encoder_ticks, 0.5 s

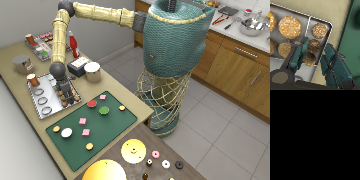R joints 107 50 59 105 99 65 -118, 740 -253 59, 2 9 -100, 22 97 10, 40. Torso joints 609. Base. Camera 978 536 938, -50 -44 -74, -68 73 2
3261,2617,2721,3237,3172,2789,707,40,609,0,0,2048

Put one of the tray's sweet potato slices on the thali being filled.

3244,2503,2755,3098,3221,2830,679,58,608,0,0,2048
